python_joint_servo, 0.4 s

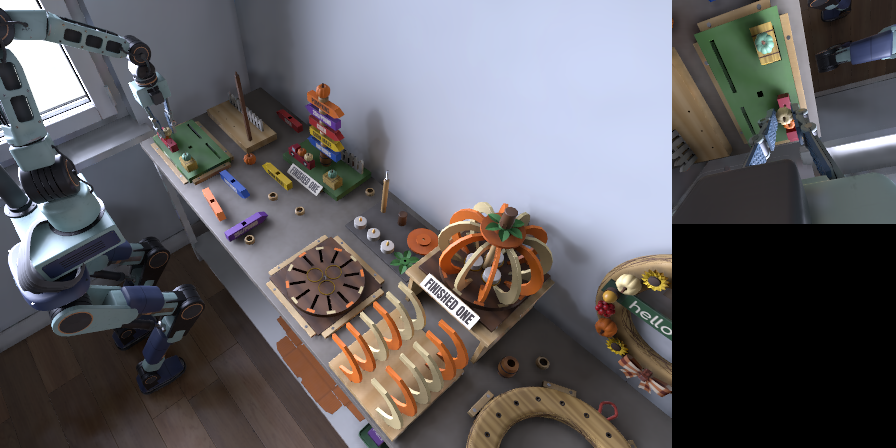R joints -73 18 -56 119 19 52 97, 389 166 112, 1 0 -100, -100 0 -1, 27. Torso joints 220. Base. Camera 90 -1091 1053, 39 49 -78, 77 -64 -1
arm.servo_j([-1.279, 0.319, -0.971, 2.075, 0.338, 0.902, 1.691])
arm.gripper.move(0.027)
torso.move(0.220)
base.move(0.000, 0.000, 0.000)

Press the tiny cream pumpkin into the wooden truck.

arm.servo_j([-1.265, 0.342, -0.955, 2.080, 0.355, 0.894, 1.680])
arm.gripper.move(0.015)
